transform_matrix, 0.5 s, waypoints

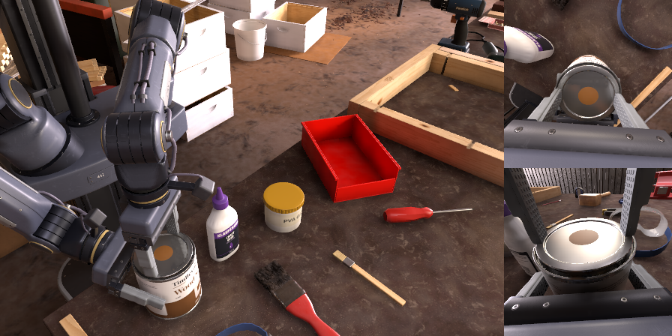R 557 -154 62, 82 47 -31, 50 -87 0, 105. L 552 -156 133, 0 0 -100, 50 -87 0, 82. Camera 973 -369 663, -54 56 -63, 73 69 -2
right matrix: 0.268 0.500 0.824 0.557 0.156 -0.866 0.475 -0.154 0.951 0.002 -0.310 0.062; gripper: 0.105
left matrix: 0.868 0.497 0.002 0.552 0.497 -0.868 0.002 -0.156 0.003 0.000 -1.000 0.133; gripper: 0.082

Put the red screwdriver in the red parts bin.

right matrix: 0.268 0.499 0.824 0.558 0.151 -0.867 0.476 -0.154 0.951 -0.003 -0.308 0.062; gripper: 0.110
left matrix: 0.867 0.498 0.012 0.557 0.498 -0.867 -0.005 -0.148 0.008 0.010 -1.000 0.186; gripper: 0.045
